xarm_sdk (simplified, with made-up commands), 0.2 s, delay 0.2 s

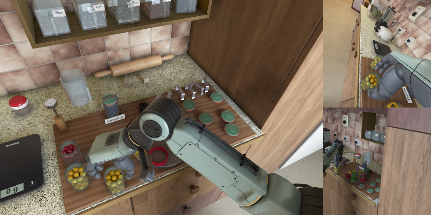R 475 296 101, 0 0 -100, 62 79 0, 64, tips 20 14 149, 31 98 150, 8 98 150, -13 48 80. Base. Camera 185 336 654, 58 -38 -73, -51 -86 4
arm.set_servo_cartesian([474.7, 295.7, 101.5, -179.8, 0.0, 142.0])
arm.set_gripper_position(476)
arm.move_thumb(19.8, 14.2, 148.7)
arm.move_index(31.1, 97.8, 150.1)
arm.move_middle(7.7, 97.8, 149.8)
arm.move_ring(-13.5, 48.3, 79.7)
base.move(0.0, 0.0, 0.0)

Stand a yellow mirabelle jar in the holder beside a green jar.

arm.set_servo_cartesian([474.2, 295.2, 86.3, -179.9, 0.0, 142.0])
arm.set_gripper_position(249)
arm.move_thumb(19.8, 25.7, 148.8)
arm.move_index(31.2, 89.8, 150.2)
arm.move_middle(8.7, 90.7, 149.8)
arm.move_ring(-13.5, 48.3, 79.8)
base.move(-0.1, 0.0, 0.0)
